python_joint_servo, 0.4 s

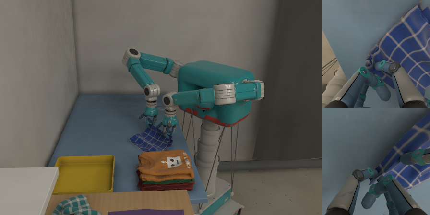R joints 104 51 -103 116 96 -63 87, 402 -148 57, 2 0 -100, 100 -8 2, 2, tips 0 -6 122, -17 0 79, 0 10 123, -98 0 106. L joints 103 27 -93 95 100 -71 -100, 416 8 57, 0 0 -100, 100 -9 0, 1, tips 0 5 121, -17 0 79, 0 -9 123, -98 0 106. Torso joints 353. Base. Camera 1446 894 786, -68 -63 -38, -69 72 4
right.servo_j([1.816, 0.888, -1.789, 2.027, 1.680, -1.099, 1.514])
right.gripper.move(0.002)
right.move_thumb(0.000, -0.006, 0.122)
right.move_index(-0.017, 0.000, 0.079)
right.move_middle(0.000, 0.010, 0.123)
right.move_ring(-0.098, 0.000, 0.106)
left.servo_j([1.791, 0.466, -1.626, 1.651, 1.743, -1.235, -1.737])
left.gripper.move(0.001)
left.move_thumb(0.000, 0.005, 0.121)
left.move_index(-0.017, 0.000, 0.079)
left.move_middle(0.000, -0.009, 0.123)
left.move_ring(-0.098, 0.000, 0.106)
torso.move(0.353)
base.move(0.000, 0.000, 0.000)

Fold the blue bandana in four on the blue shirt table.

right.servo_j([1.835, 0.901, -1.768, 2.009, 1.720, -1.127, 1.480])
right.gripper.move(0.000)
right.move_thumb(0.000, 0.000, 0.118)
right.move_index(-0.017, 0.000, 0.080)
right.move_middle(0.000, 0.002, 0.119)
left.servo_j([1.807, 0.473, -1.604, 1.631, 1.767, -1.264, -1.760])
left.gripper.move(0.000)
left.move_thumb(0.000, 0.000, 0.118)
left.move_middle(0.000, 0.000, 0.118)
